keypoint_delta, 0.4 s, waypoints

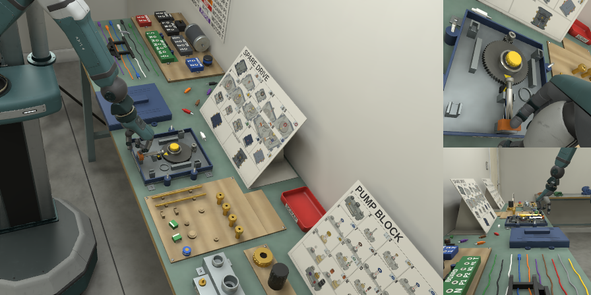R -143 1049 1118, -24 97 4, 96 24 -15, 11, tips 15 29 124, 15 65 125, 6 44 74. Base. Camera 1109, 8 67 74, 99 -12 0

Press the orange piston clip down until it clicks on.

R501492499493497501502500500t500501500i500503501m500499499 B500500500
